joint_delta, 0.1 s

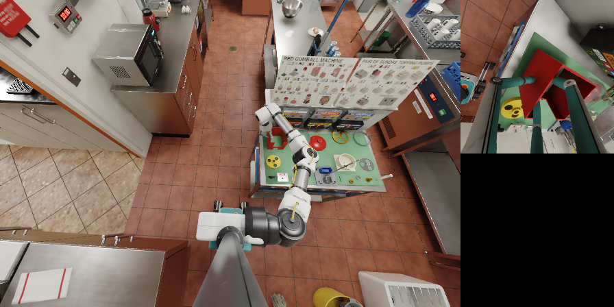R joints 68 30 -70 62 -129 98 -64, 649 -271 976, 1 -36 -93, 4 -93 36, 0, tips 0 -10 197, 3 1 199, -3 1 199. Torso joints 524. Base. Camera 39 -5 2025, 40 3 -92, 6 -100 0

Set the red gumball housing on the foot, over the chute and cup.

R540508506528516553508570t500536482i454474466m545475467 B500500500
